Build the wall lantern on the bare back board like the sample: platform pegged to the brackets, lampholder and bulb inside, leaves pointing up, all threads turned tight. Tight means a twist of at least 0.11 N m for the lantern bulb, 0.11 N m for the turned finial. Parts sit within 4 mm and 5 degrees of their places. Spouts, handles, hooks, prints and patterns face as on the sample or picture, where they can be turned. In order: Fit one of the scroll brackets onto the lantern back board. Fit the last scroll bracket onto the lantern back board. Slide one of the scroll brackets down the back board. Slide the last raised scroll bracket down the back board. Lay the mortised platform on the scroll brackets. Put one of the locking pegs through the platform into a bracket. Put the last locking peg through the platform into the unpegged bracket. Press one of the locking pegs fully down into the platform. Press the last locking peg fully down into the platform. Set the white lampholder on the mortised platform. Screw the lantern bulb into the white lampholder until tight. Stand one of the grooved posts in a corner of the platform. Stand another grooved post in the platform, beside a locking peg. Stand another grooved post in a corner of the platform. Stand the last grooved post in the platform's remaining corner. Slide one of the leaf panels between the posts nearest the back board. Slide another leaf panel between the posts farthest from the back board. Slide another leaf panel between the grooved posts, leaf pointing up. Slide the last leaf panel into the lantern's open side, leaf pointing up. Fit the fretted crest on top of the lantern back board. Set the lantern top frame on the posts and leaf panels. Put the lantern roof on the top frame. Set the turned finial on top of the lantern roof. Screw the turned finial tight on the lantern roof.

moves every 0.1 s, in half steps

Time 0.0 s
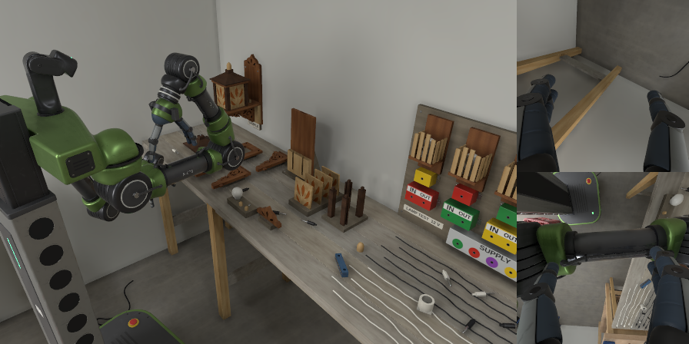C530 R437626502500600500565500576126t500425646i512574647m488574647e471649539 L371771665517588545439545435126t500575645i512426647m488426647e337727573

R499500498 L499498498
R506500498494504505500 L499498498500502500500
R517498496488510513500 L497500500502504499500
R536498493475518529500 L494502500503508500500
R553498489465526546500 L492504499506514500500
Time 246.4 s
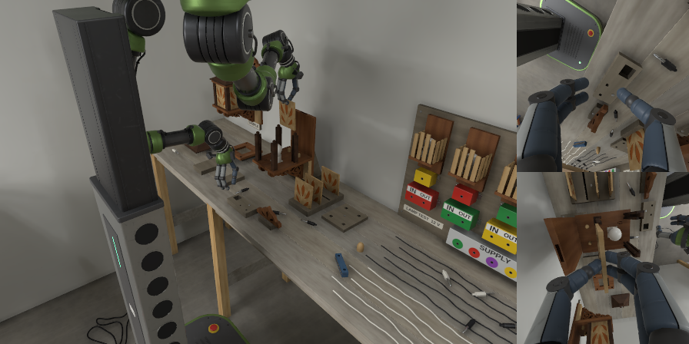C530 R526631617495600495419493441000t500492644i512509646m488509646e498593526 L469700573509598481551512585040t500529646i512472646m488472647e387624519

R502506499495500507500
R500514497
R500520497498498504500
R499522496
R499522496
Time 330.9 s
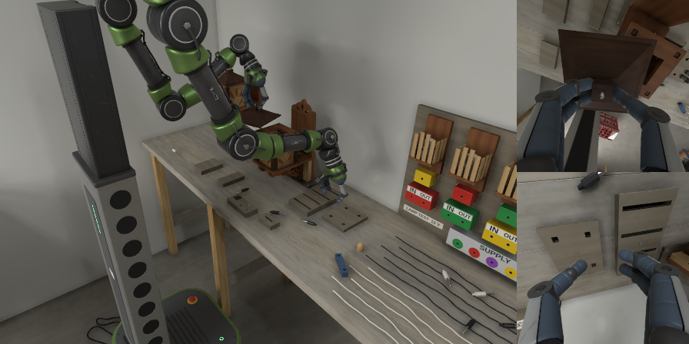C530 R567703556502597526441480578045t500468645i512531646m488531647e484624511 L498636615498600503579503439023t500520644i512479646m488479646e418625595

L628512443499552498500
L591532462499540498500
L554542477499528498500t500472487
L523536490
hold
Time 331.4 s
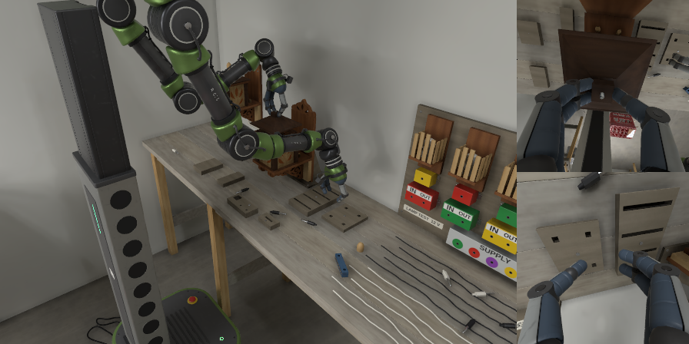C530 R567703556502597526441480578045t500468645i512531646m488531647e483624511 L516641608499600502561503421023t500520644i512479646m488479646e430619595

L500508500
hold
hold
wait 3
L496496501
hold
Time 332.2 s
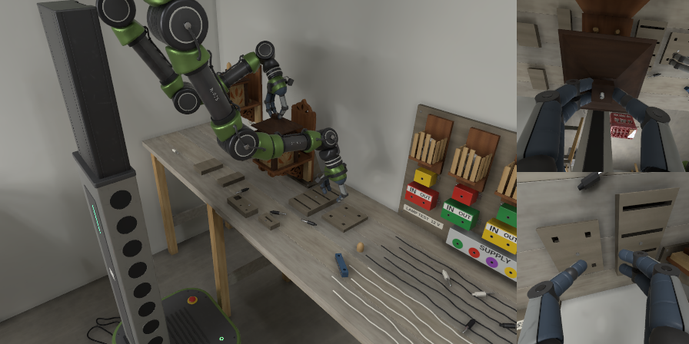C530 R567703556502597526441480578045t500468645i512531646m488531647e484624511 L516642608499600502560502420023t500520644i512479646m488479646e430619595

hold
L496508501
L494520502503500500500
L494526502
L496526501
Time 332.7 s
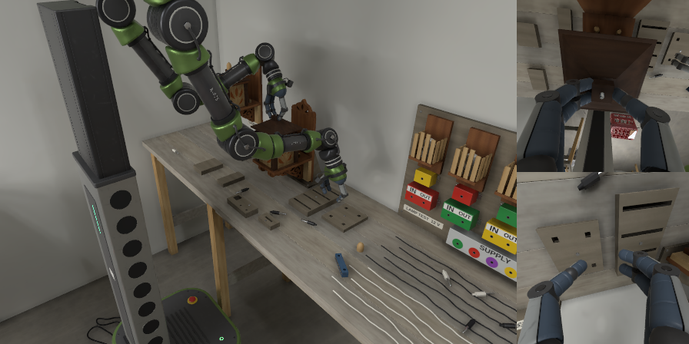C530 R567703556502597526441480578045t500468645i512531646m488531647e484624511 L516644608499600503560503420023t500520644i512479646m488479646e429620595

L497524500
L499522498t500472488i500524489m500525489
L497516500
L497510500
hold
